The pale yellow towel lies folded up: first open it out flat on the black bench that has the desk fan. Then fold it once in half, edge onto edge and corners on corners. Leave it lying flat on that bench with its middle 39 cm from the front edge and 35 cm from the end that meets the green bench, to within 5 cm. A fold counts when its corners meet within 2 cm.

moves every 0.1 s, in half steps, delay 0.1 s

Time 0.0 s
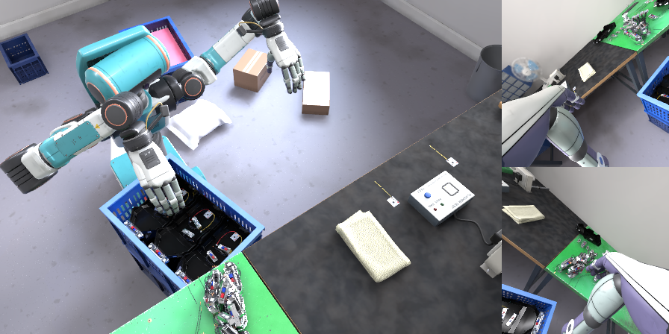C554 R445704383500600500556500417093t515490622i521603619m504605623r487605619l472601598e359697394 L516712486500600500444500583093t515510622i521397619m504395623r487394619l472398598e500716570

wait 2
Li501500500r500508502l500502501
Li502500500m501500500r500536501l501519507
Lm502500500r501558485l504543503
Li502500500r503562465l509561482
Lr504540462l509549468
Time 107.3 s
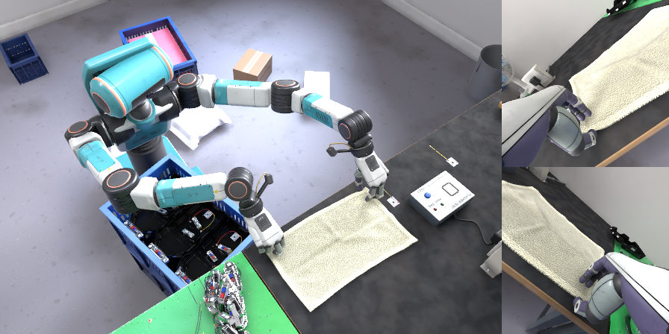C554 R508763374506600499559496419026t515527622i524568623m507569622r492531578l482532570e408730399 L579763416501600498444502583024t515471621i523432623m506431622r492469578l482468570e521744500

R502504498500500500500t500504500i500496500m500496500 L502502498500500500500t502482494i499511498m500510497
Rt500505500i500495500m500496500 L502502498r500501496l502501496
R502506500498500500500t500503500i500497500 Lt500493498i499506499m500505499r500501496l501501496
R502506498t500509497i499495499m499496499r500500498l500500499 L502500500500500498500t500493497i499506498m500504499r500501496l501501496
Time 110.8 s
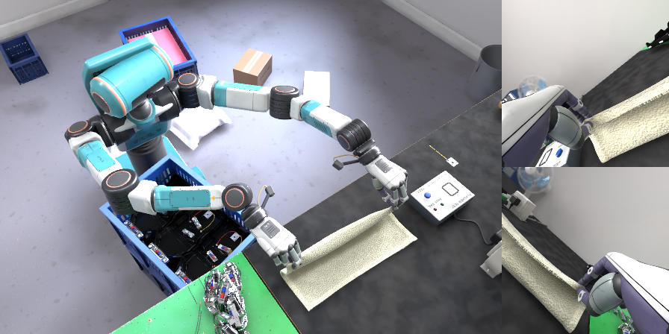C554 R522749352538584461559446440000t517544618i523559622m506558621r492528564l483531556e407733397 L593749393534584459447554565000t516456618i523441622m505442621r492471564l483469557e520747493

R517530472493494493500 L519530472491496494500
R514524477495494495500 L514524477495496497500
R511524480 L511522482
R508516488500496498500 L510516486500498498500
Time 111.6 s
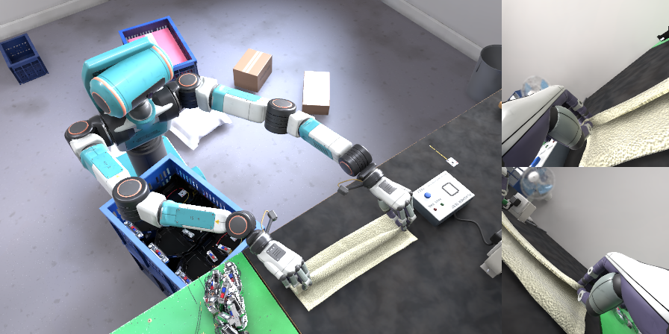C554 R527757344545580459559439446000t517544618i523559622m506558621r492528564l483531556e411740398 L598758385540580455447560560000t516456618i523441622m505442621r492471564l483469557e516750484

hold
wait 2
R503500495 L503498495498500498500
R508500488498500498500 L506498491496500499500
R512500486495500497500 L508500488496500499500
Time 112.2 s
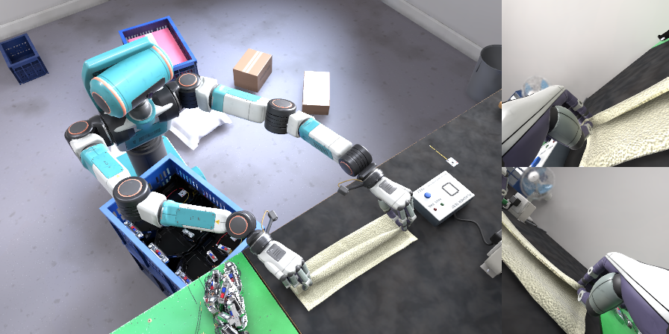C554 R527757343545579459559439446000t517544618i523559622m506558621r492528564l483531556e413741400 L599757384541579455447561559000t516456618i523441622m505442621r492471564l483469557e516750482

R510498488 L506498489497500496500
R505498493 L505498493
R502496498
L500498500498498500500
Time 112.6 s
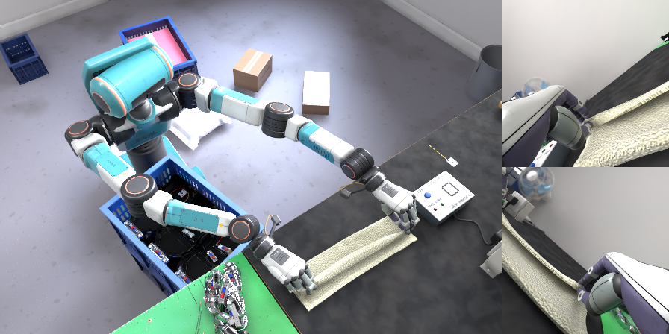C554 R529758340546578458558438447000t517544618i523559622m506558621r492528564l483531556e416742402 L600758382542578453448563558000t516456618i523441622m505442621r492471564l483469557e514749478

hold
L500498502500500500500
hold
L498498500
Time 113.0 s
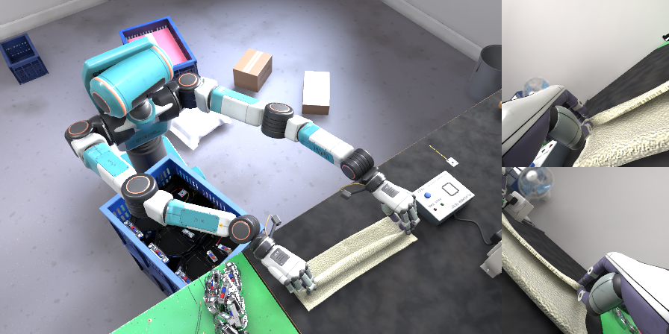C554 R529757341546578458558438447000t517544618i523559622m506558621r492528564l483531556e416742402 L600757382542578453448563558000t516456618i523441622m505442621r492471564l483469557e514749478

hold
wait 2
Rt500510496 Lt501490496r500500499
R498496502t499503499i499494499m500498499r499500503l500500502 L500496502t500497499i500505499m500502499r500500503l500500502
R498494502t498492502i500502500m500504500r499501509l500500509 L498494502t499508502i500498500m501496500r500499506l500500508
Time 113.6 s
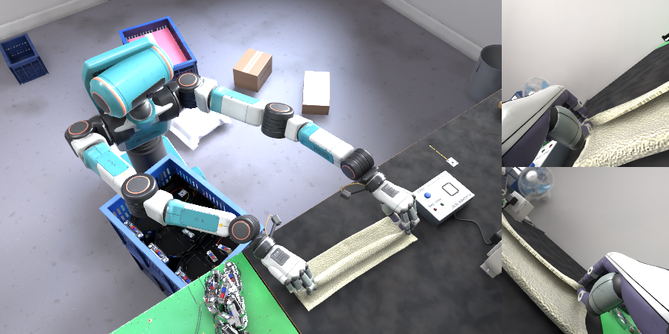C554 R529757341546578458558438447000t517544618i523559622m506558622r492528564l483531556e416742402 L600758382542578453448563558000t516456618i523441622m505442622r492471564l483469557e514750478

R498492502t498487504i500505501m500507502r499501508l499501510 L498490502t499513504i500495501m501493502r499498512l500499512
R498492502t498486504i501506501l500501507 L498492502t499514504i500494501m501493502r499498510l499499510
R498492500t499491502r500501503 L498492500m500496501
R498490502t500497500i500502500m500501500r500501503l500501502 L498488502t500504500r500499502
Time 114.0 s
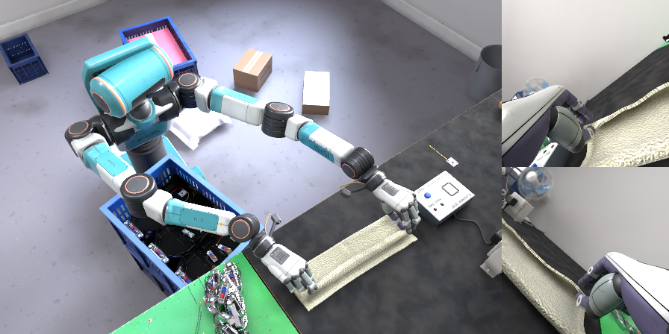C554 R529756341546578458558438448018t515531622i524564623m506564623r491530573l482531565e415741402 L600756383542578453448563558018t515469622i523436623m506435623r491469577l482469568e514749479

R497484505r500501503l500501502 L497482505l500499502
R495476507r500501503l500501502 L495474507t500499500l500499502
R493468507l500500504e489478496 L494468509
R488462514e480468489 L488464514
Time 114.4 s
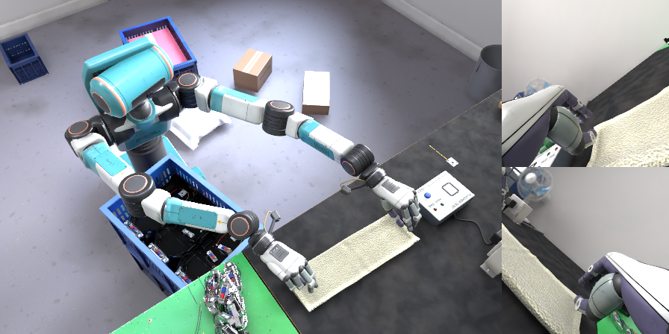C554 R528752342546578458558438447020t515530622i523565623m506565623r492531577l482532567e414738401 L599752384542578453448563557021t515470622i524435623m506435623r491469578l482468570e515748481

R482460522t500498500i500502500m500502500 L484462521t500501500i500499500m500499500
R471460530t500494500i500505500m500506500 L477462531502498502500t500505500i500496500m500495500
R458462536503500504500t500491500i500508500m500509500 L470466538505496503500t500508500i500492500m500492500e519490560
R438468540507498507500t500489500i500510500m500511500 L461476544505494507500t500510500i500490500m500490500
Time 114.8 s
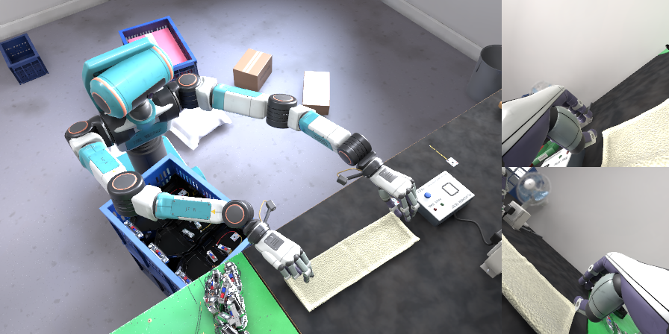C554 R523744347546578458558438447026t515527622i523568623m506568623r492531578l482532570e405731396 L595744389542579455446562558025t515472622i524432624m506432623r491469578l482467570e519746492

R422472543510498510500t500490500i500510500m500510500 L456488549508490511500t500511500i500489500m500489500
R412478542510500512500 L454496547510488512500i500492499
R410478543510500512500e420460476 L454496549510488512500
R410478543512500512500 L454496549510488512500
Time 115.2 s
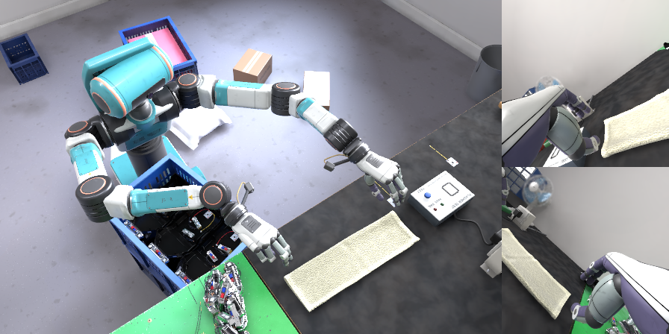C554 R506738357540584463562446444048t515516622i523579623m506579623r492531578l482532570e387723388 L586742400539584463437554557048t515484622i524421623m506420623r491469578l482467570e522746503

R410478543513500514500 L454496549512486512500
R412480542513498514500 L454496547512486512500
R414480540512498512500e434474496 L453496545510488512500e501486528
R431482533510500510500 L464498537510492510500
